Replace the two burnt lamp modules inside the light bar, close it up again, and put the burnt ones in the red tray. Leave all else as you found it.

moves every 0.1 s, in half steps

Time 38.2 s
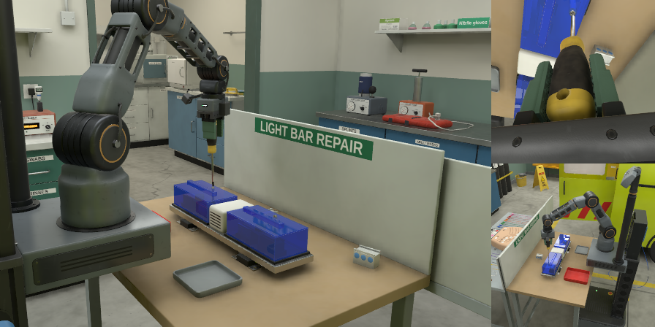C514 R478565592500600500551499586033e442481523

R500498500499618502500
R500500500500618500500
R501500498500618500500
R500500500500618500500
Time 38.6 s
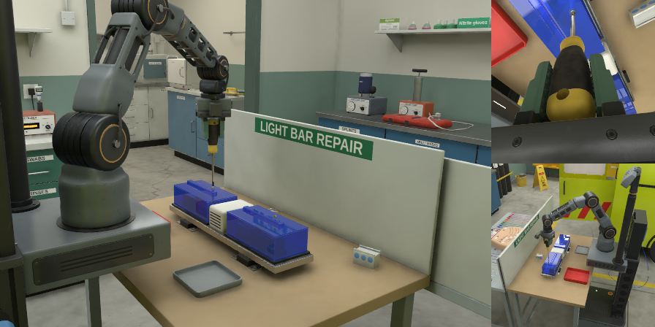C514 R478565592500600500596500527033e442481523

R500500500499618502500
R500500500501618503500
R500498500502618501500
R500498500500618500500
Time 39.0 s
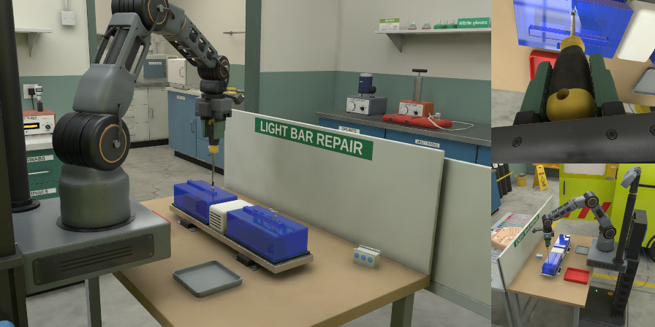C514 R478565592500600500583500444033e443481523

R498500499500618500500
R500500500500618500500
R500500500499618502500
R500498500499618502500
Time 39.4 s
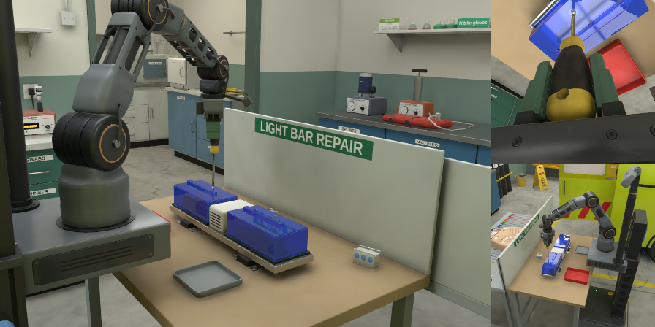C514 R478565592500600500499500400033e442481523

R500500500500618500500
R500500500500610500500
R500504500500570500500
R500510500500518500500
